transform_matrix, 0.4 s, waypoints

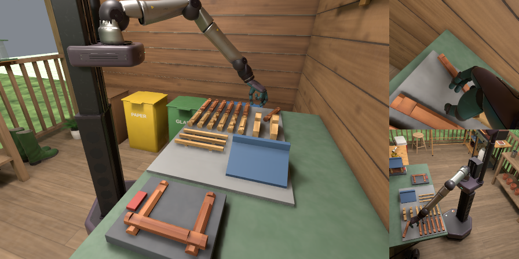R 747 61 72, 0 0 -100, 92 -39 0, 32, tips 15 23 125, 24 70 126, 6 70 126, -10 40 66, -21 39 60. Base. Camera 305 -966 438, 9 89 -45, 100 -9 2
matrix: 0.392 0.920 -0.002 0.747 0.920 -0.392 -0.004 0.061 -0.005 0.000 -1.000 0.072; gripper: 0.032; thumb: 0.015 0.023 0.125; index: 0.024 0.070 0.126; middle: 0.006 0.070 0.126; ring: -0.010 0.040 0.066; little: -0.021 0.039 0.060
base: 0.000 0.000 0.000

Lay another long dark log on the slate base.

matrix: 0.685 0.728 -0.003 0.815 0.728 -0.685 -0.001 0.006 -0.003 -0.001 -1.000 0.075; little: -0.021 0.039 0.059
